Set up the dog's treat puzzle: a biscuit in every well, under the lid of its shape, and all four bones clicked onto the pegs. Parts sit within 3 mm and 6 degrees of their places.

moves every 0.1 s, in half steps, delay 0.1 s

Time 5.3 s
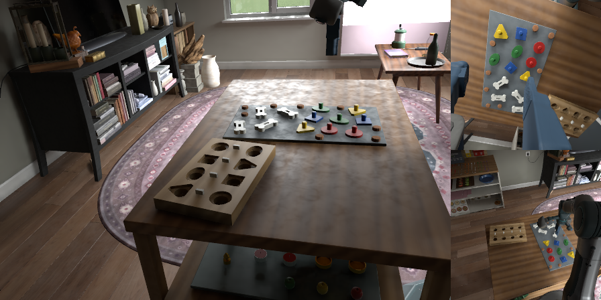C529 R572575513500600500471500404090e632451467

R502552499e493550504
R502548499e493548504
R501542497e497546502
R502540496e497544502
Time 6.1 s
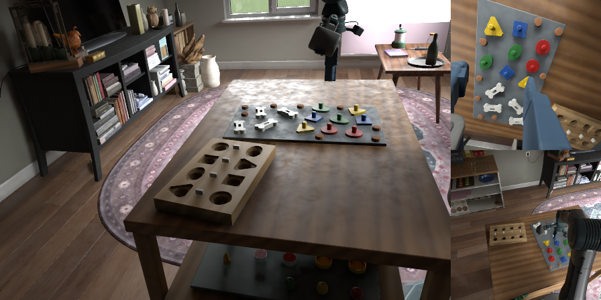C529 R572594513500600500471500404090e632469468

R502530499e502542499
R501516497e502532496
hold
hold
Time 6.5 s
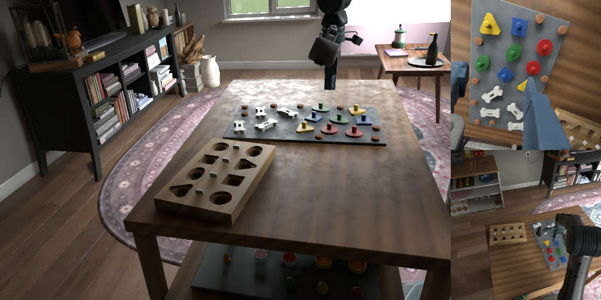C529 R572600514500600500471500404090e632477467

hold
hold
hold
R480504510501500502460
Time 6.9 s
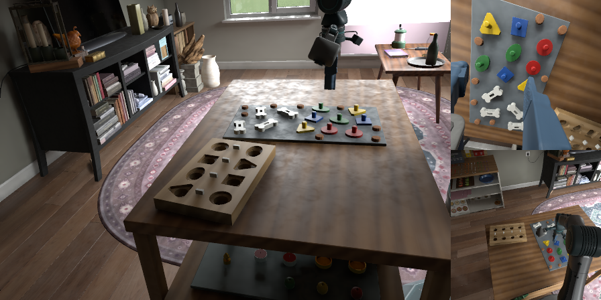C529 R572600514500600500471500404090e632477467

R455508523500502504460
R428514535498504508460
R412518545497504514460
R404520550497506518480
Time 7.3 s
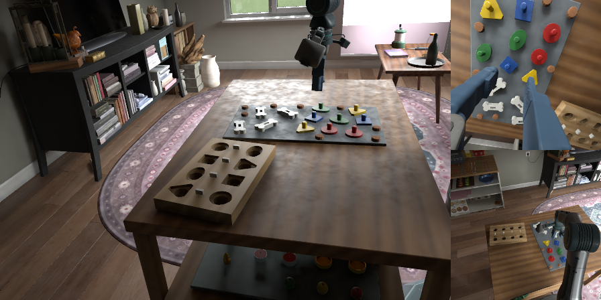C529 R561602519497600499469498405050e627482471

R401518552498506523500
R398518552499506522500
R398518552499508522500
R397518550499508522500
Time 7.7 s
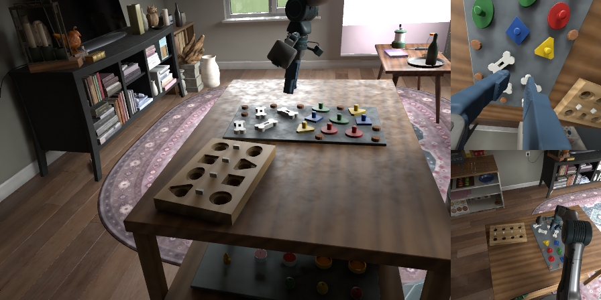C529 R540607530483599497466491406031e617493480

R398516552499506522500
R396516553499506522500
R398518552499506522500
R406518546500506519500
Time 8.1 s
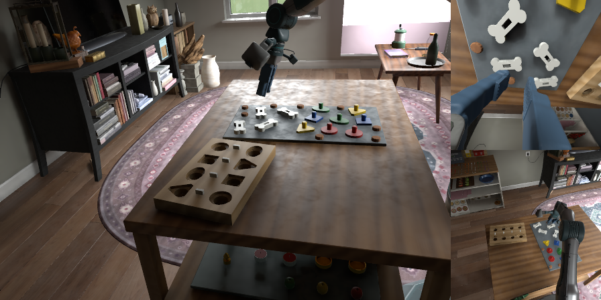C529 R519612542470595496463485408031e607508488

R421520540501504516500
R444522528
R467526518
R485518507
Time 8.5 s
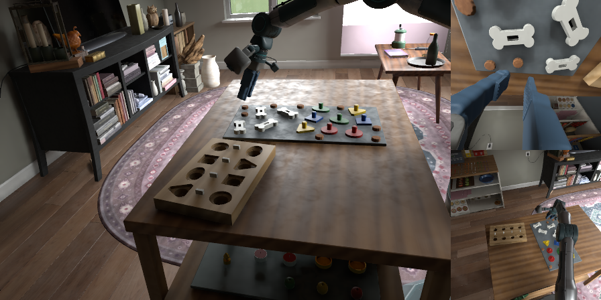C529 R504617550463593497462481409031e600526494

R496510500
hold
hold
hold
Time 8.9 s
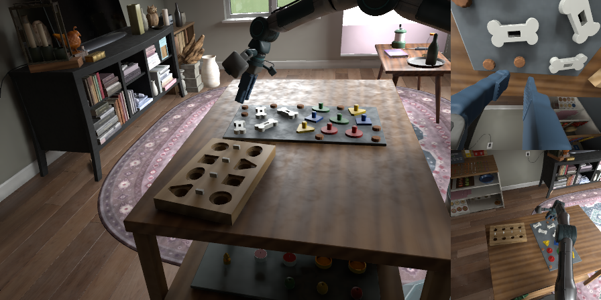C529 R503619550462592497462482409031e598530495

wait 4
R504496495
R503494493
hold
R502496496
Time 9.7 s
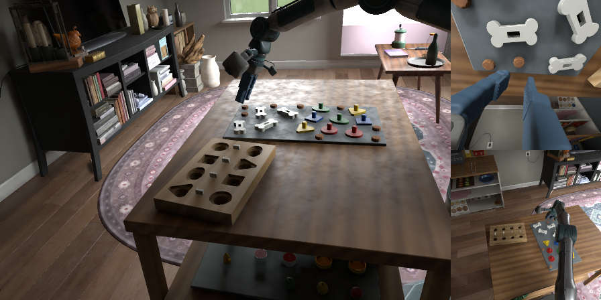C529 R503619550462592497462482409031e599529495

hold
hold
R501512497
R501532497501502502500
R501548497
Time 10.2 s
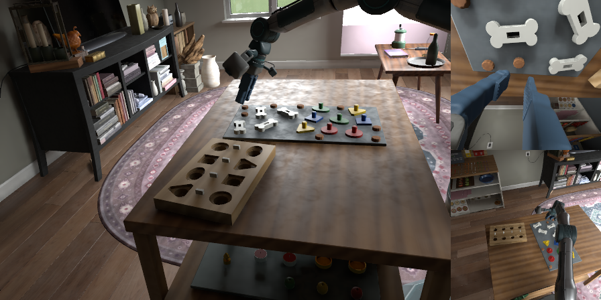C529 R503621550462592497462482409031e599530495

R501546497
R501536497
R502526496
R503512498
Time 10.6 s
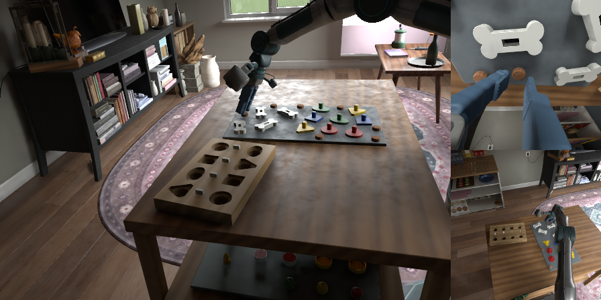C529 R502631550461592498462482409031e597534496

hold
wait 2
R501498497
hold
R501502497
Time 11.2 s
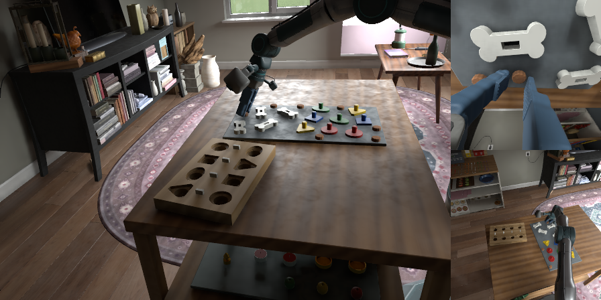C529 R503632550461592498462482409031e597535496

R502502496
R502496496
hold
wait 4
R501496497500500500489
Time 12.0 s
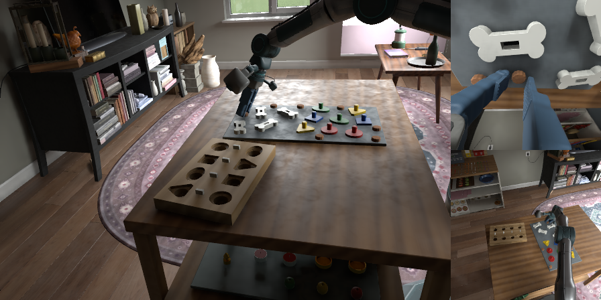C529 R503632550461592498462482409031e597535496

hold
hold
hold
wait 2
R502474496
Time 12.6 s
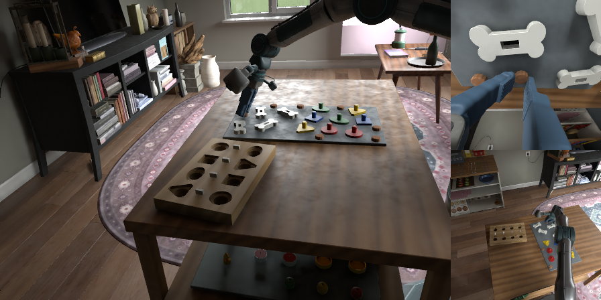C529 R502632550462592498462482409022e597536496

R501450490
R491434466
R481442434500498500500
R469464409500496500500
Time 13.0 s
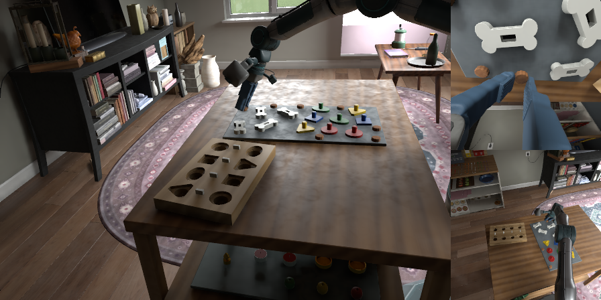C529 R502624547461592498462482410022e598530494

R466486396500496500500
R463498391499494498500
R462496389500494500500
R462496389500494500500
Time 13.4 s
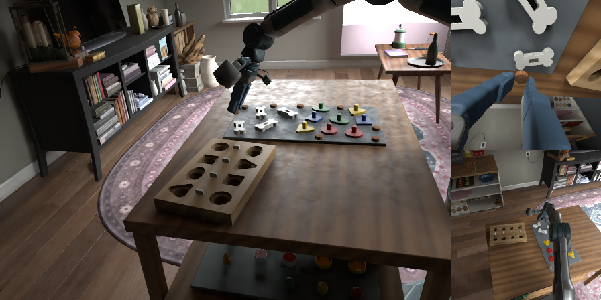C529 R494620527462592496464482408022e594522483

R465496390500494500500
R465498390
R465496390498496501500
R464496388498494501500
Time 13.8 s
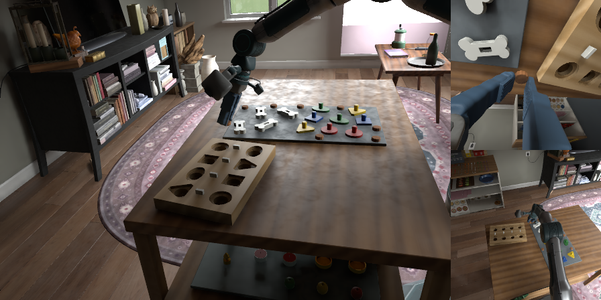C529 R486620504462592496468482407022e590519472

R463498391500494500500
R463498391500494500500
R465498390500494500500
R465496390498494501500
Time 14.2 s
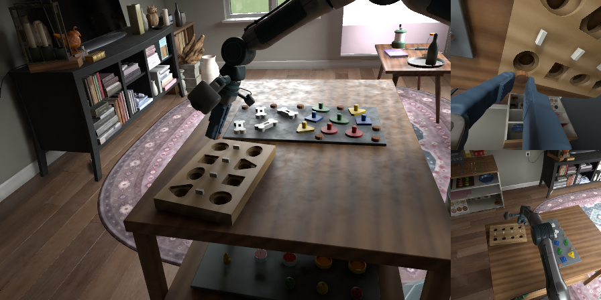C529 R478620482463593494471482406022e586519461

R463496391498494501500
R464498393
R464498393500496500500
R466496392501494502500
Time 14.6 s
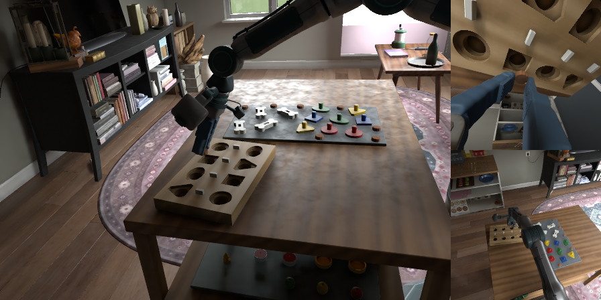C529 R470620459463593492474482405022e582523450

R464496393499494503500
R467496401
R472500414498498501500
R482508436
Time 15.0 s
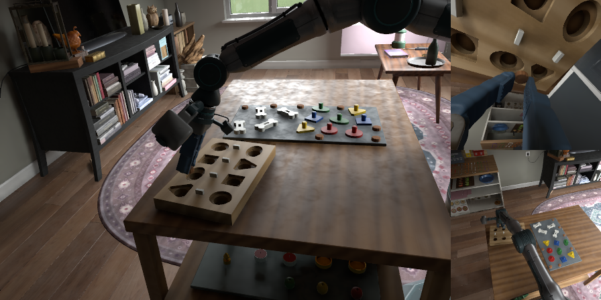C529 R462620437463592492477482404022e577530439

R488514458
R495514480
R500510493
R503502501
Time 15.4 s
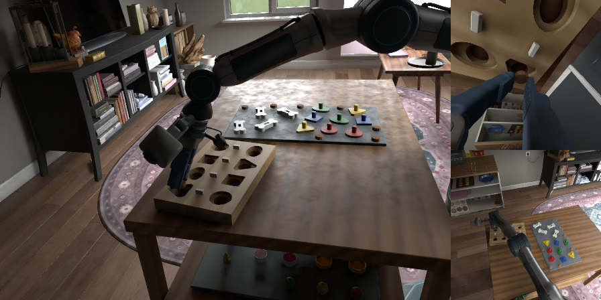C529 R459623427463593491478482404022e575538434

hold
hold
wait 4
R505496504
R506496506
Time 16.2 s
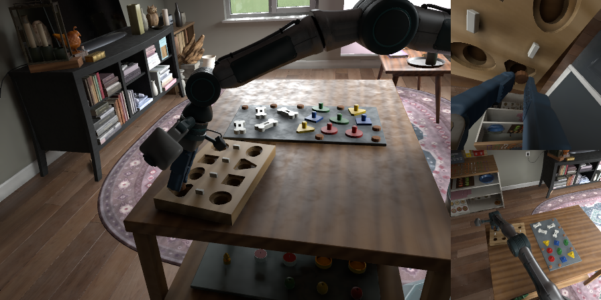C529 R459624426463592491478482404022e575538434

hold
hold
R503496501
hold
R502502503
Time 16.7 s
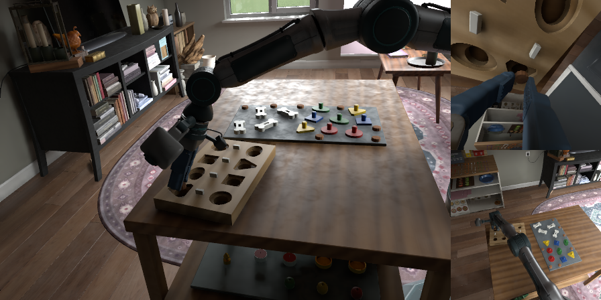C529 R459624427463592491478482404022e575537434

R500510507
R500510507
R502506503
hold
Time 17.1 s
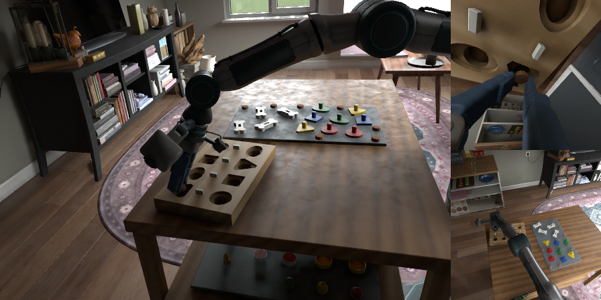C529 R458626428463592491478482404022e575539434

hold
hold
R503496501500500500503
hold
hold
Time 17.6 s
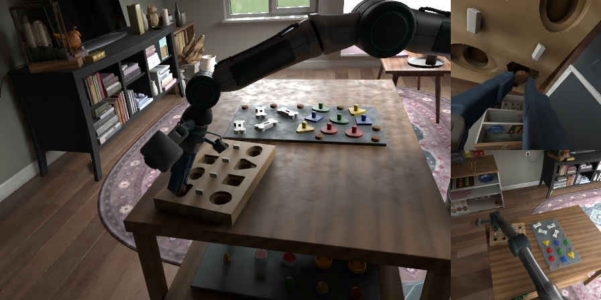C529 R458626428463592491478482404022e575540434

R504496502
hold
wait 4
R508474502500500500506
R518452506
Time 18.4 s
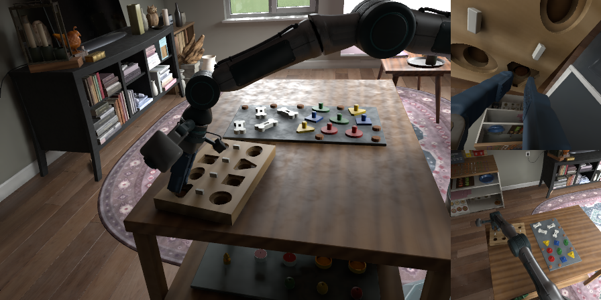C529 R458626428463592491478482404025e575540434

R545450524499496498500
R577468544500492496500
R595484559500488493500
R601492560500484488500
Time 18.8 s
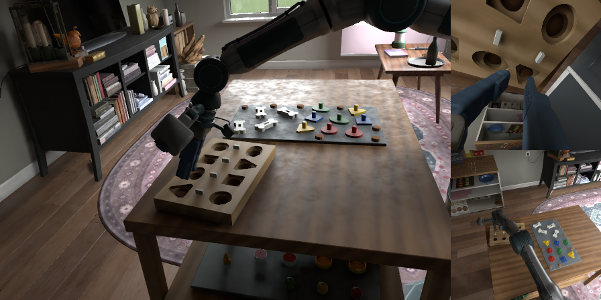C529 R466619432464593490481482404031e580525437

R601498560499482487500
R599498561499480487500
R602498562502480487500
R602500562502482487500
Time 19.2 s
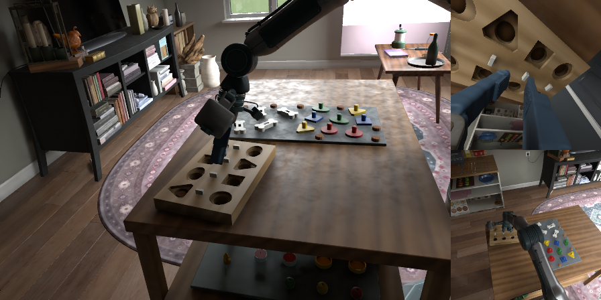C529 R487618445472595486491483402031e588510445

R602500562500482486500
R602500562502482485500
R602498562503482486500
R602498562503480486500
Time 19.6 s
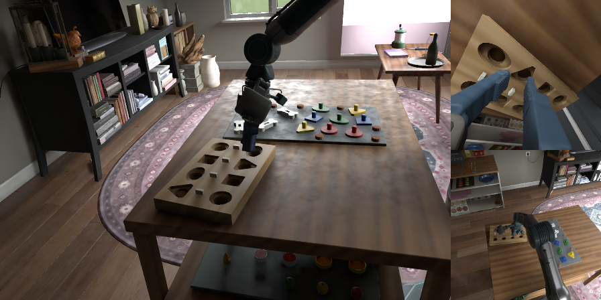C529 R508618458482597483503484401031e596500452

R601498564503480486500
R600500563503482486500
R600500563504482488500
R602500562504482488500
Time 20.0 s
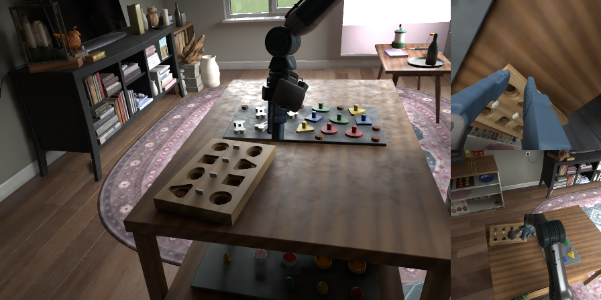C529 R528618470492598484515485402031e604494458

R602498562504482488500
R600498563504484488500
R591500559504488491500
R578504550503492493500
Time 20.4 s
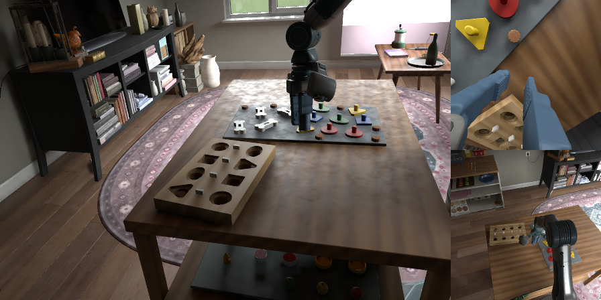C529 R549618483501599485526486405031e612488463

R558514537
R537520522
R518518510
R507512503
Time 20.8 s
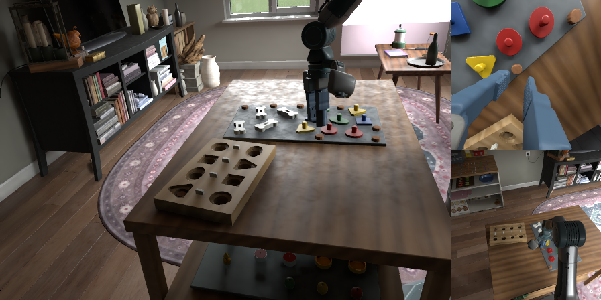C529 R562621491503599486529486405031e617487468

hold
hold
hold
hold
R502498499
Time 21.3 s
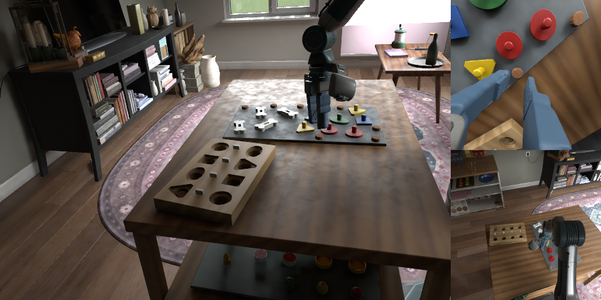C529 R563622492504599487529486405031e616488468

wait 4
R500498496
hold
hold
hold
R504516500
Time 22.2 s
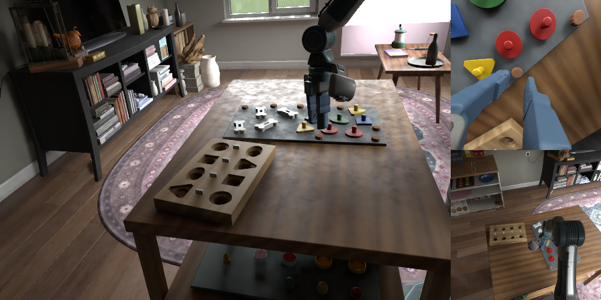C529 R562623492504599487529486405031e616488468

R506534501
R504544502
R503538501
R502530499
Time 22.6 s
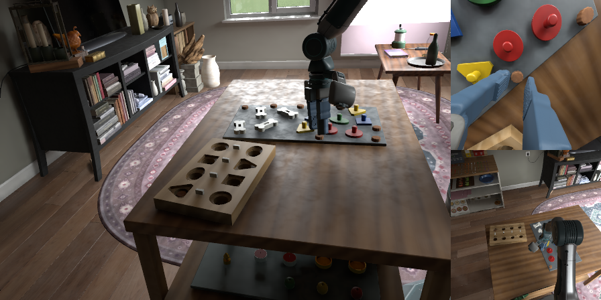C529 R563629492504599487529486405031e613491470

R502518499
R502508499
hold
hold
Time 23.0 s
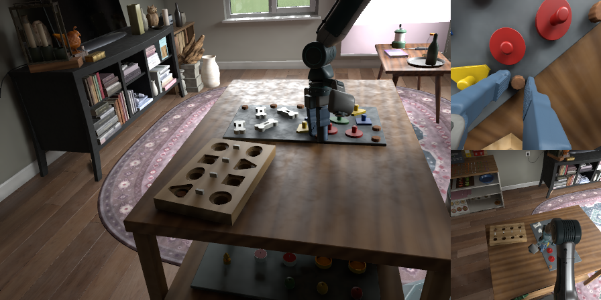C529 R563633492504599487529486405030e611493471

R501498497500502500490
hold
hold
hold
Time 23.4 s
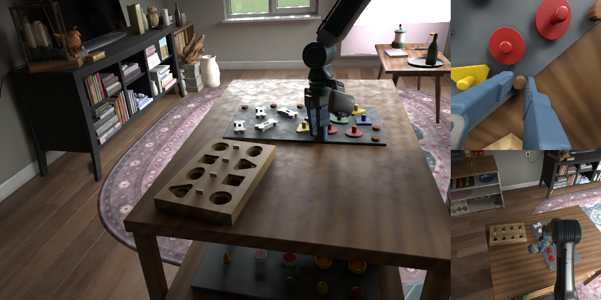C529 R563633492504599487529487405023e611493471

hold
hold
R502472496
R497448492
R475440471500502500500
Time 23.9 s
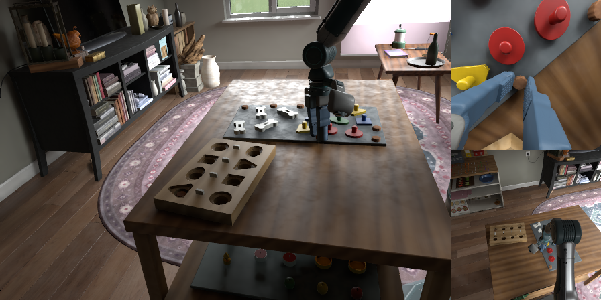C529 R563632492504599487529486405022e612492471

R448450447500504500500
R430470428500508500500
R423486421500510500500
R420498416500512500500
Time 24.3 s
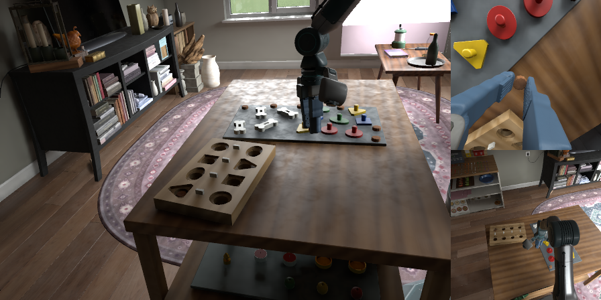C529 R553622483503599487526487404022e612489463

R420498416498512501500
R420498416498512501500
R419498418498512501500
R418498417499512503500
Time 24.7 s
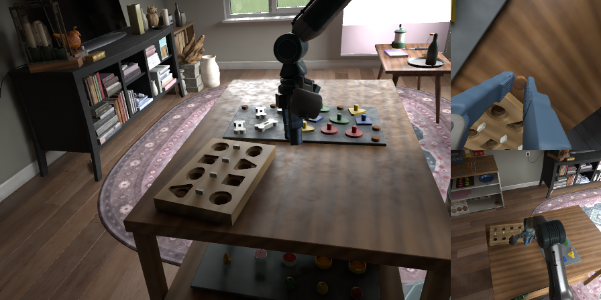C529 R536622466503599487517487402022e603494455

R421498417499512503500
R421498417499512503500
R419498418498512501500
R419498418498512501500
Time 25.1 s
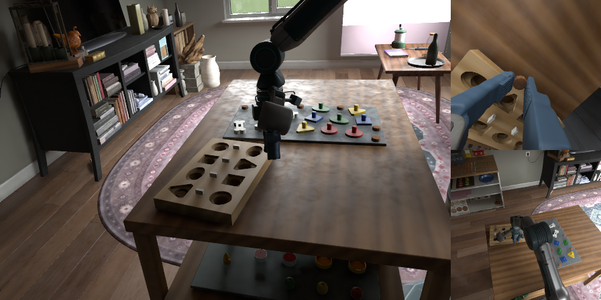C529 R519622448502599487508487401022e595501446

R419498418499512503500
R419498418499512503500
R422498419499512503500
R427500428497508502500
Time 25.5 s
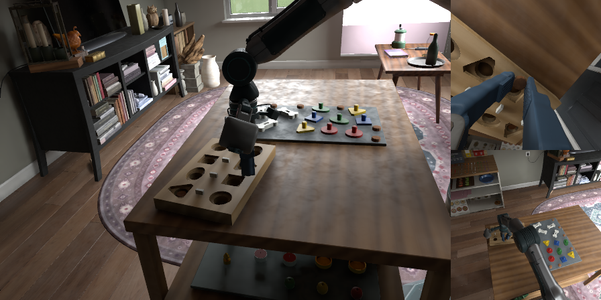C529 R502622431501599487499487401022e586513437

R437502436497506502500
R453510454
R472518470499500503500
R487518487
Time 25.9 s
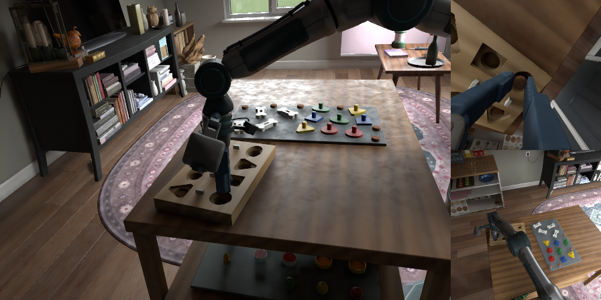C529 R488623417500599486494486401022e578528431

R498512497
hold
hold
hold
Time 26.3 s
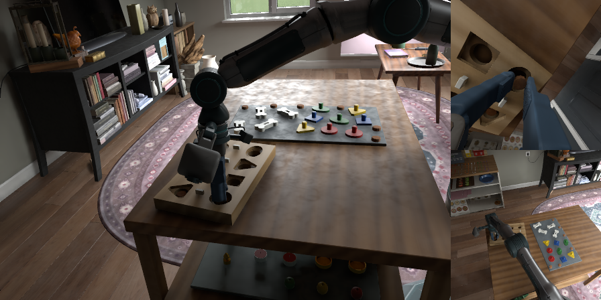C529 R486627415500599486495486401022e577532430

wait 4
R504496502
hold
hold
R504496502
hold
hold
R501500502
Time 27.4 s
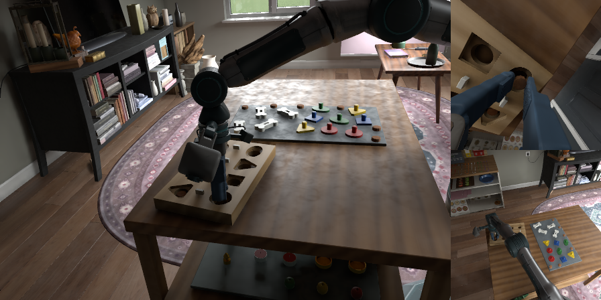C529 R486626416499599486495486401022e577531430

R501502502
R502504503
hold
hold
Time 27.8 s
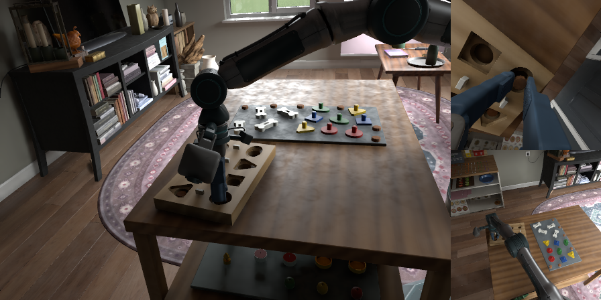C529 R486627416499599486495486401022e577532430

R503498501
hold
hold
R503496501500500500503
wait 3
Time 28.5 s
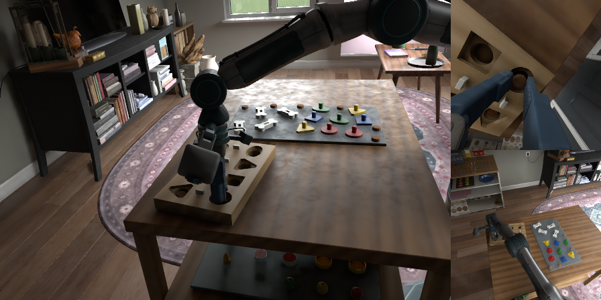C529 R486628416500599486495486401025e577533430

hold
hold
R506472501500500500505
R507450507
R516442537499504503500
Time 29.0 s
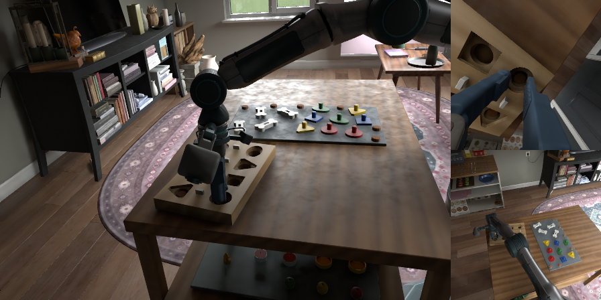C529 R486626416500599486495486401030e577532430

R526454573499508503500
R533472599499512503500
R534488608499514503500
R535498610500518504500
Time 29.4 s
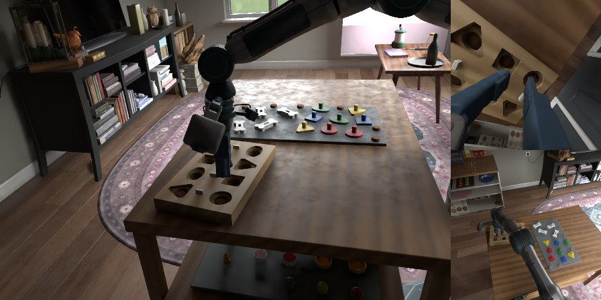C529 R490617429497599486490486401030e582520437

R535496613500518504500
R536496612500518504500
R536496612500520504500
R535496610501520506500
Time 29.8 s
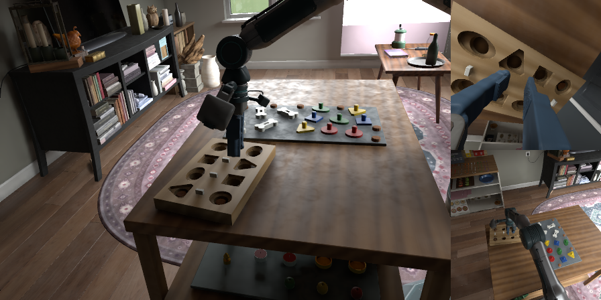C529 R497617452492599486478485404030e588512448

R533496611501518506500
R535498613502518503500
R535498613502518503500
R535498610503518505500
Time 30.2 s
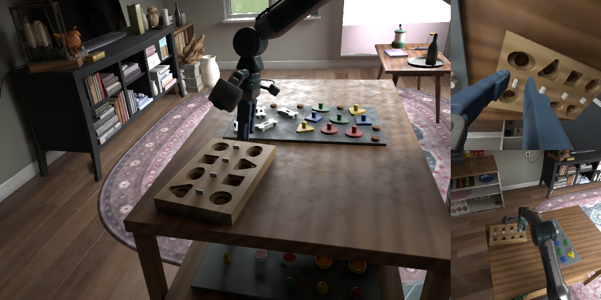C529 R504617475486598488466484407030e593507459

R535496610503520505500
R535496610503520505500
R535496610503518505500
R535496610503518505500
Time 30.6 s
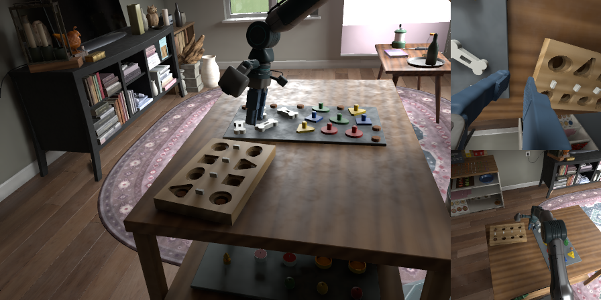C529 R511617499481598491454483413030e598505470

R535496610503520505500
R535498610503520505500
R533498611503518505500
R535496610503518505500
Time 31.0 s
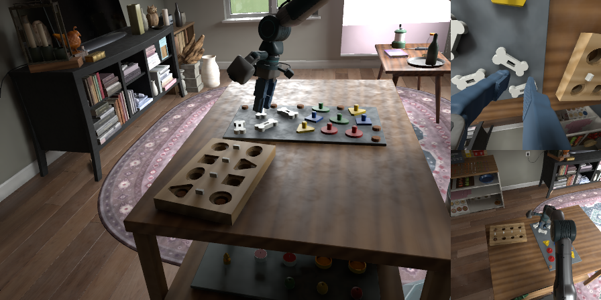C529 R518617522477597495443482420030e603506480

R535496610503518505500
R534496608504518502500
R533498607504514502500
R533500599504510502500
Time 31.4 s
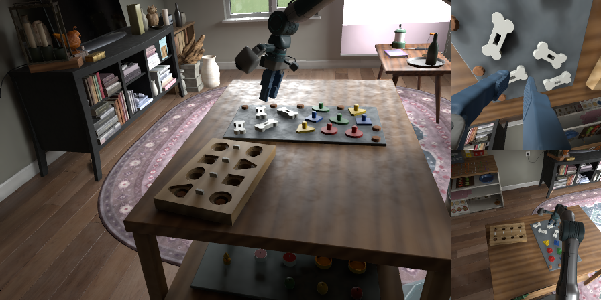C529 R525617546474596500434481428030e607511491

R531500589
R523508563
R514520541
R507518519
